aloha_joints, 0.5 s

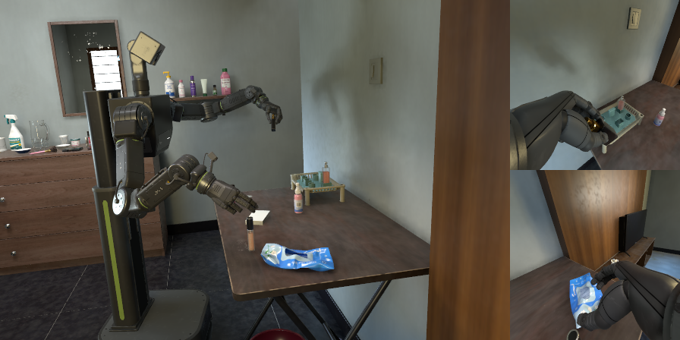R joints 2 30 40 103 43 -68 43, 491 -523 919, 60 42 -68, 57 -82 0, 49, tips 13 8 104, 20 70 105, 5 70 105, -9 34 55, -19 34 49. L joints 71 63 -56 97 94 -58 39, 574 236 1073, -3 -62 -79, -100 5 0, 14, tips 14 -24 105, 20 -50 106, 5 -50 106, -9 -36 47, -18 -35 43. Torso joints 692. Base. Camera 579 -1553 1252, -6 97 -22, 100 5 -6
[1.243, 1.106, -0.970, 1.695, 1.646, -1.014, 0.682, 0.17, 0.014, -0.024, 0.105, 0.020, -0.050, 0.106, 0.005, -0.050, 0.106, -0.009, -0.036, 0.047, -0.018, -0.035, 0.043, 0.037, 0.526, 0.692, 1.799, 0.746, -1.179, 0.751, 0.61, 0.013, 0.008, 0.104, 0.020, 0.070, 0.105, 0.005, 0.070, 0.105, -0.009, 0.034, 0.055, -0.019, 0.034, 0.049, 0.692, 0.000, 0.000, 0.000]

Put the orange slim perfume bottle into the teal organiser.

[1.244, 1.103, -0.971, 1.693, 1.643, -1.014, 0.683, 0.00, 0.016, -0.045, 0.098, 0.018, -0.039, 0.101, 0.005, -0.042, 0.103, -0.009, -0.036, 0.047, -0.018, -0.034, 0.044, -0.114, 0.270, 0.709, 2.001, 0.460, -1.098, 0.898, 0.62, 0.013, 0.008, 0.104, 0.020, 0.070, 0.105, 0.005, 0.070, 0.105, -0.009, 0.034, 0.055, -0.018, 0.034, 0.049, 0.692, 0.000, 0.000, -0.001]
